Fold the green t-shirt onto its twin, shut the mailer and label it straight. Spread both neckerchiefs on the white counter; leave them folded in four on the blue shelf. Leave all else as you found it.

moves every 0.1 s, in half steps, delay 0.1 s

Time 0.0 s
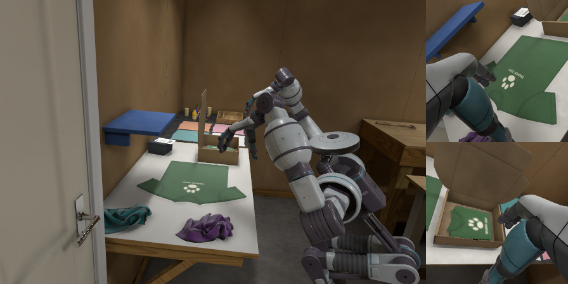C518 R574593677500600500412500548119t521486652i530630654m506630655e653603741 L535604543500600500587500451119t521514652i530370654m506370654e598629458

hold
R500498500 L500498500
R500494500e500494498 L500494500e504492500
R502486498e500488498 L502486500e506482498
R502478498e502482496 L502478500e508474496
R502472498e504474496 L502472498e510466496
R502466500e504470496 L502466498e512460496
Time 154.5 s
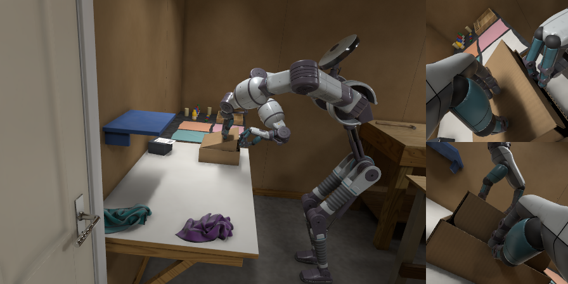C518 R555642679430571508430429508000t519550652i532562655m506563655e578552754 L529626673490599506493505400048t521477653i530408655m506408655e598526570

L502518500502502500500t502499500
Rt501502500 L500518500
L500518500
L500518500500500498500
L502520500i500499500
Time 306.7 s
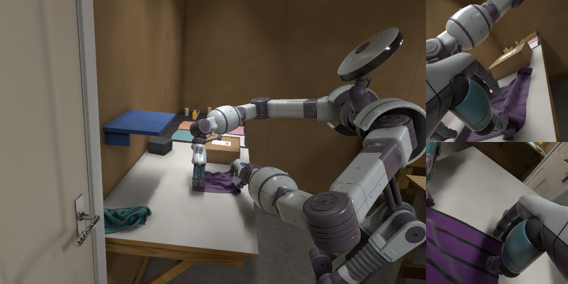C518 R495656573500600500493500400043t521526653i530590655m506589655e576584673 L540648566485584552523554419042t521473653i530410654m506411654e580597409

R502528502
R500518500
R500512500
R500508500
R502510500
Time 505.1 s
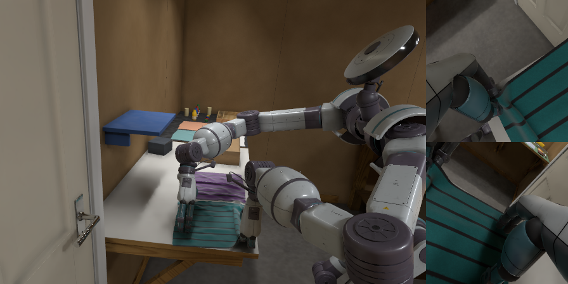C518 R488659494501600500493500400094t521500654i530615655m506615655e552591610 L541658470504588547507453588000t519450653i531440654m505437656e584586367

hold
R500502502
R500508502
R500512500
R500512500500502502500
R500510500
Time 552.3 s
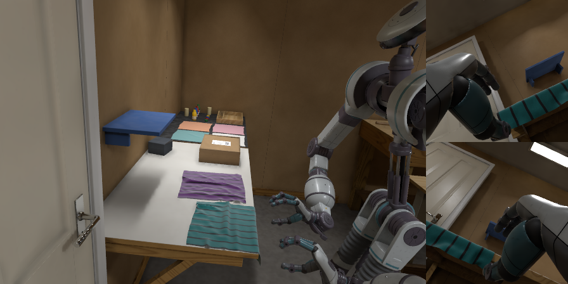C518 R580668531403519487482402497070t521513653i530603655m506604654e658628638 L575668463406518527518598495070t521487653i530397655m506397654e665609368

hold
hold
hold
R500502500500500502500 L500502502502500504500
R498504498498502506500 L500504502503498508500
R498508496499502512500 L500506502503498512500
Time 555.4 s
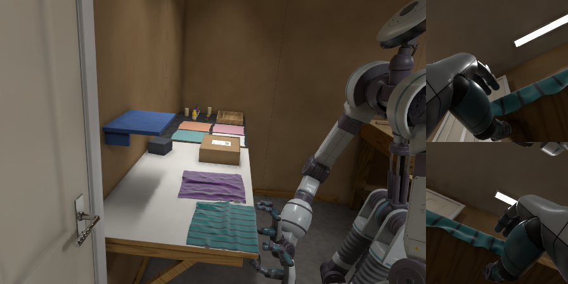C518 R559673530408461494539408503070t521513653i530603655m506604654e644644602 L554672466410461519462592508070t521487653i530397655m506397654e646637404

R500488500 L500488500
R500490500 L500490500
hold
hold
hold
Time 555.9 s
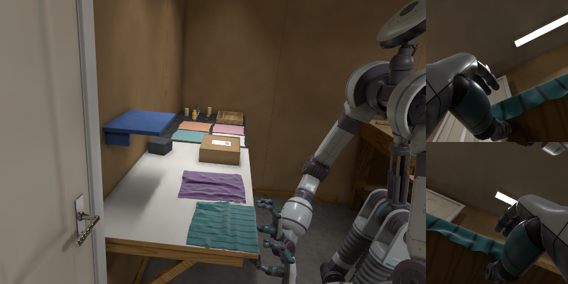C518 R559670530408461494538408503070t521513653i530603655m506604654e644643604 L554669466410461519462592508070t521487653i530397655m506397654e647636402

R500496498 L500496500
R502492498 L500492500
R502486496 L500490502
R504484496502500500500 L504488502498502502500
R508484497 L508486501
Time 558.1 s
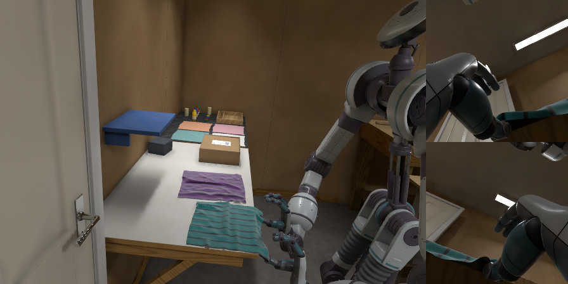C518 R567662528408461494539408502066t522515653i530601655m506601654e649641612 L562662466410461520461592508067t521486653i530399655m506398654e651632394

R498506498t500504500i500495500m500495500 L502504500t500496500i500505500m500505500
R498506498500500502500i500495500m500495500 L504506500502498500500t500496500i500505500m500505500
R500506498t500503500i500495500m500495500 L504506500t500496500i500505500m500504500
R500504500t500504500i500494500m500495500 L502506500t500496500i500505500m500504500
R500506500i500494500m500495500 L502506500t500496500i500505500m500504500
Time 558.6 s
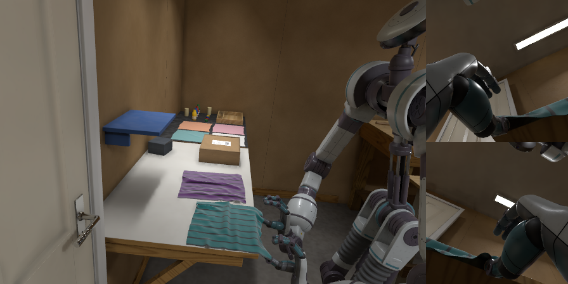C518 R566663528408460494539408502052t522521653i530593655m506593654e648642610 L563663466410460519461592509052t522479653i530407655m506406654e652633395

R498506500t500504500i500494500m500495500 L502506500t500496500i500505500m500504500
R498506500498500500500t500504500i500494500m500495500 L502506500t500496500i500505500m500504500
R498504500t500504500i500494500m500495500 L500504500t500496500i500505500m500504500
R498506500t500504500i500494500m500495500 L500504500t500496500i500505500m500504500
R498506500t500504500i500494500m500495500 L500506500t499496500i500505500m500504500
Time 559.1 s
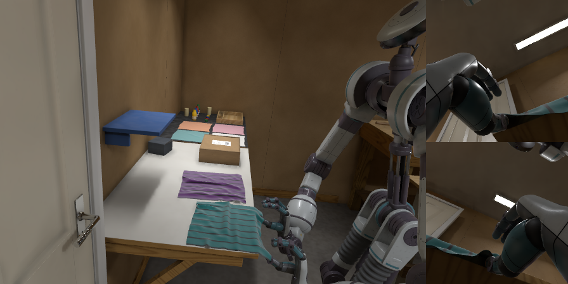C518 R566665528408460494540408503037t522527653i530584655m506585654e648642609 L563665466410460519461592508039t522473653i530415655m506413654e652633396

R498506500t499504500i500494500m500495500 L498506500t499496500i500505500m500504500
R498504500t499505500i500494500m500495500 L498506502t500496500i500505500m500504500
R498504500t500505500i500494500m500495500 L498504500t500495500i500505500m500504500
R498504500t500505500i500494500m500495500 L498506500t500495500i500505500m500504500
R498506500t500505500i500494500m500495500 L498504500t500495500i500505500m500504500
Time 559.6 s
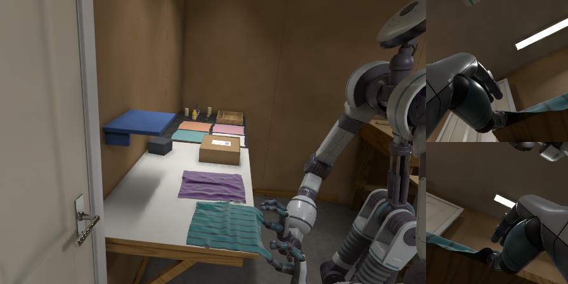C518 R565666528408460494540408503022t521533653i530574655m506577654e648643608 L563666466410460519461592508026t521467653i530423655m506419654e651634397

R496506500t500505500i500493500m500495500 L498504502t500495500i500505500m500504500
R496506500t500505500i500493500m500495500 L496504502t500495500i500506500m500504500
R496504500t500505500i500493499m500495500 L496506500t500495500i500506500m500504500
R496504500t500505500i500494499m500495500 L496506500t500495500i500506500m500504500
R496504500t500505500m500495500 L496504500t500495500i500506500m500504500
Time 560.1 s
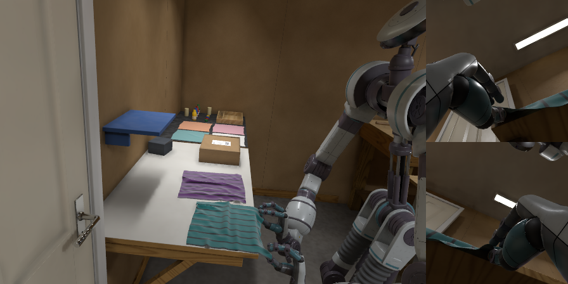C518 R565667528408460494540408503006t522541653i530564655m506569655e647643607 L562667466410460519461592509011t522459653i530431655m506425654e651635399

R498506500t500505500m500495500 L494504500t500495500i500506499m500504500
R498504500t500506500m500495500 L494504500t500495500i500505499m500504500
R498504500t500507500m500495500 Lt500495500m500504500
Rt500504499m500500499 Lt500494499m500505500
Rt501514496i499490497m500496498 L500502500500500498500t500493499m500505500
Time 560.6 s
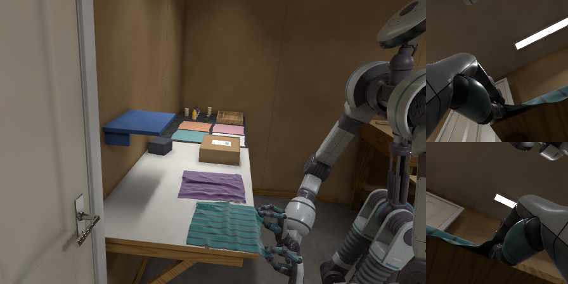C518 R564669528408460494540408503000t521546654i530563655m506562655e647643606 L561668466410460519461592508000t521454654i530436655m506432654e650635400

Rt502525491i499483493m500492496 Lt500497499m500505500
Rt504533486i499477490m501489495 Li500504499m500505500
Lt502486495i500511496m500502498
Rt505531487 Lt503475491i499517493m500505496
Lt504467487i498523490m500507495
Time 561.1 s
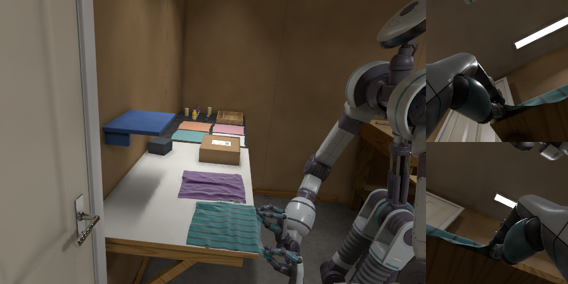C518 R564669528408460494539408503000t520548654i529561654m507560654e647643606 L561669466410461519462592508000t521453654i530437655m506438654e650635400

Lt504468487
hold
hold
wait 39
R500496500500500496500 L500496500500500498500
R500492500502500494500 L500492500500500494500
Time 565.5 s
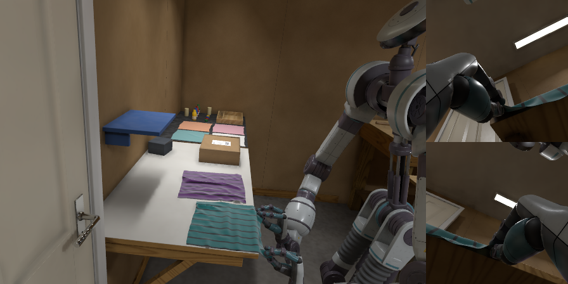C518 R564669528408461494539408503000t520548654i529561654m507560654e647643606 L561669466410461519462592508000t520452654i530437655m505440653e650635400

R500490500501500492500 L500490500497500492500
R502488500501500490500 L500488500497500490500
R500488498501500488500 L498486500497500488500
R500486500501500486500 L498484498497500486500
R498484500501500484500 L496484500497500484500
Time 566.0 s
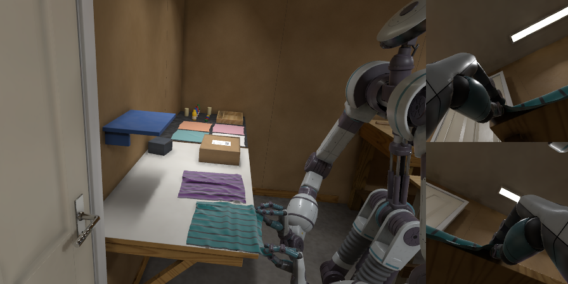C518 R564666528405469494531405502000t520548654i529561654m507561654e649642611 L560666466407470519471595507000t520452654i530437655m505440653e652632394

R498480500501500482500 L496482500495500484500
R498478500501500482500 L496478500495500482500
R498478500503500480500 L496476500495500480500
R496476500502500478500 L494476500496500478500
R494474500502500476500 L490474499494498476500
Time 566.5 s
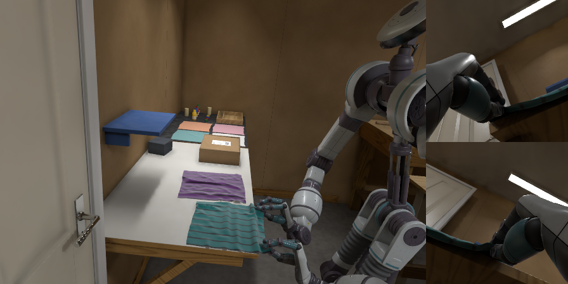C518 R563662528401487494513401500000t520548653i529562654m507561654e653639619 L559661467403487520487599503000t520451653i530437655m505439653e655625385

R492472501500500472500 L488470499494498472500
R490470503498500468500 L488468501496500470500
R488468501498500466500 L486468501498502468500
R486470503498500466500 L482470499498502466500
R482470503498500468500 L480468499498500466500
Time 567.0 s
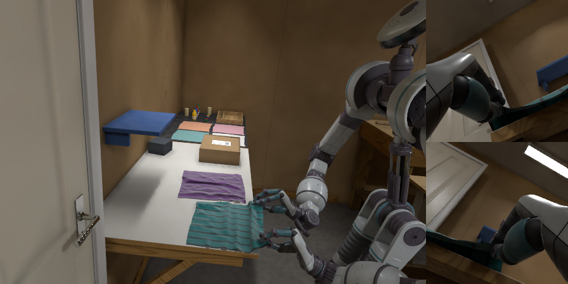C518 R560655528401514495486401501000t520549653i529562655m507561655e658634629 L555655467403514519514599499000t519451653i530437655m505439653e658615374

R478470502498500468500 L478468500498500466500
R476468502498500466500 L476470500498500466500
R476470502498500466500 L476470500498500466500
R474472502498500466500 L474470502498500466500
R474472504498500466500e485488515 L474472502498500466500
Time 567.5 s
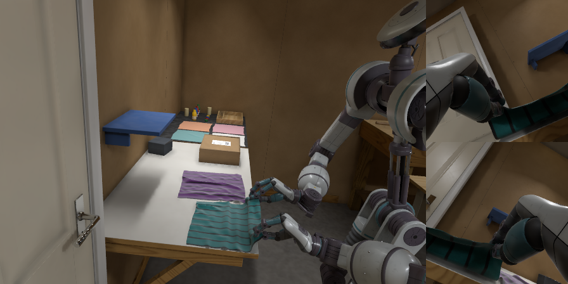C518 R554649529410543495457410503000t520549653i529562655m507561655e661631635 L550648467412543519543590497000t519451653i530437655m505439653e658604364

R474472504498500466500e477486514 L472472500498500466500
R472474502497500464500e471488510 L472474500498500466500
R472474500497500464500 L470472500498500466500
R474474502498500466500 L474476502498500466500
R484482501498498478500 L482480501498500478500
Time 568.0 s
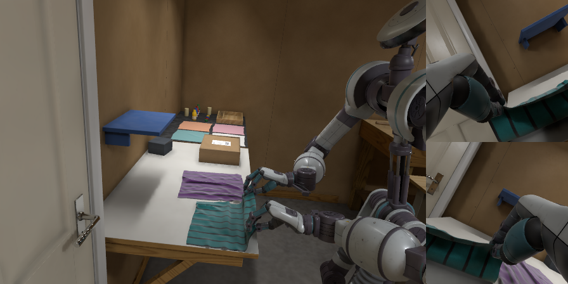C518 R548643529428569493431428505000t520549653i529562655m507561655e654628637 L543643468429568517568573495000t519451653i530437655m505439653e652595359

hold
hold
R502498500
hold
hold
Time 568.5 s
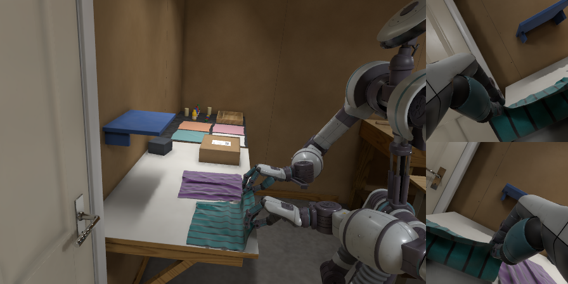C518 R547642529432573493427432505000t520549653i529562655m507561655e651627638 L542641468433573517573568495000t519451653i530437655m505439653e649592358

hold
hold
L500502500
hold
hold
hold
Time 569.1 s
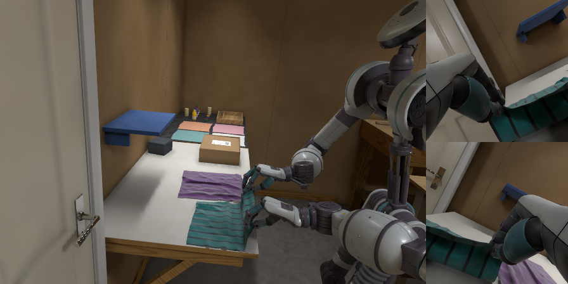C518 R547642529432573493427432505000t520549653i529562655m507561655e651627638 L542641468433573517573568495000t519451653i530437655m505439653e649592358

R486490501499502486500 L486490501499500486500
R472480502498502472500 L472480502498500470500
R464472503495500464500e434482497 L462472503497500464500
R466480502497498462500e430478499 L464480503497500462500
R464482503497498464500e429478493 L464482503497500464500
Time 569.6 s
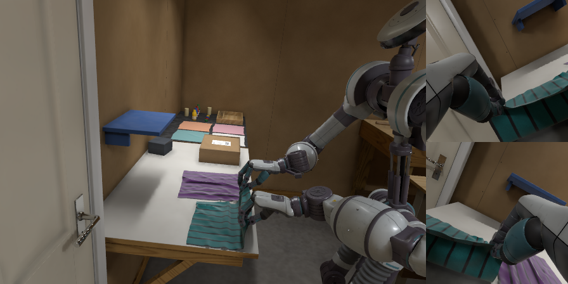C518 R542639530447584491415448506000t520549653i529562655m507561655e644625637 L537638468449584516585553494000t519451653i530437655m505439653e643589357

R464482501497500464500e431480489 L464482503497502464500
R464486503497500464500 L464486503497502464500
R462492503497500464500 L462492503497500464500
R458500503498500466500 L458500505497500464500e435490521
R456502503498500466500 L456504503498500466500
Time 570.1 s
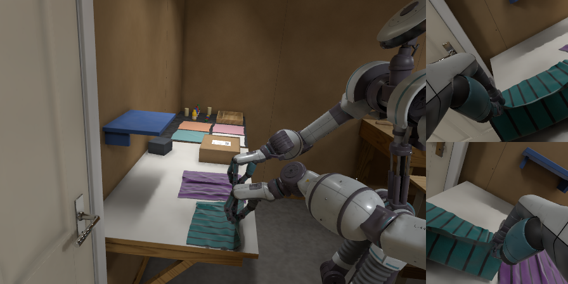C518 R533636530476597490403477507000t520549653i529562655m507561655e627620634 L528636469478597514597523493000t519451653i530437655m505439653e627584359

R452506503498500468500 L454506503498500468500
R452512503498500468500 L452510503498500468500
R452514503498500468500e446480476 L450514506498500468500
R452514503498500468500 L452516505498500468500
R454516503498500472500 L456516503498500470500
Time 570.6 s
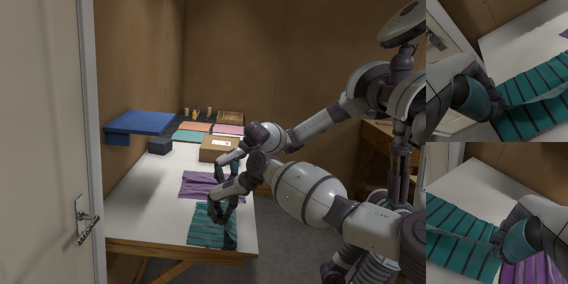C518 R522639531505599488400506507000t520550653i529562655m507561655e612616627 L517639470507599512600494493000t519450653i530437655m505438653e611584367

R460518503496500476500 L458516503498500476500
R466518502499500480500 L464516503499500482500
R468518502499500484500 L468518502499500484500
R470520502499500486500 L470520502499500486500
R472522502499500488500 L472522502499500488500
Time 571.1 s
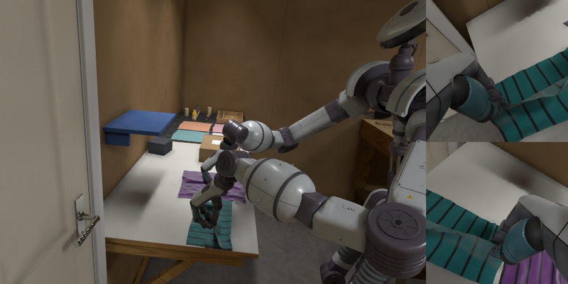C518 R513644531525596486404526507000t520550653i529562655m507561655e602613620 L508643470526596511596474493000t518450653i530437655m505438653e599586377

R476522502499500490500 L476522504499500490500
R480520501499500492500 L478520502497500490500
R482518501499500492500 L482518501497500492500e477500520
R484516501499500492500 L484514501500500494500
R486514501500500494500 L488514501500500494500
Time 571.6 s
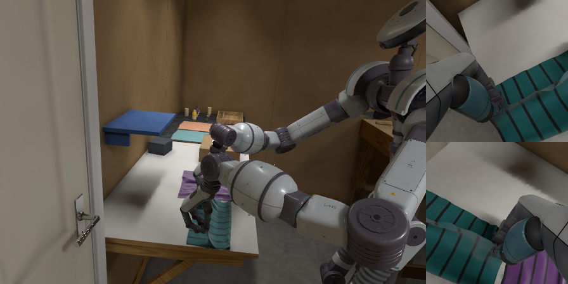C518 R508650532534593486407535506000t520550653i529562655m507561655e598612615 L503648471535593509594465493000t518450653i530437655m505438653e592588384

R488510501500500496500 L488510501500500496500
R494506500 L492506501500500498500
hold
hold
hold
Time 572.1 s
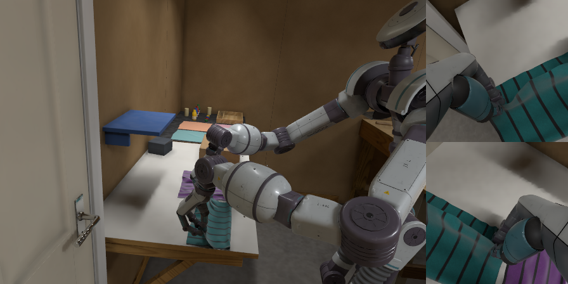C518 R506651532536592485407537506000t520550653i529562655m507561655e596612613 L501650471538592510593463493000t518450653i530437655m505438653e590588386

hold
hold
hold
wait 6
R496502502500500498500 L496502502
R494504504 L492504503500498498500
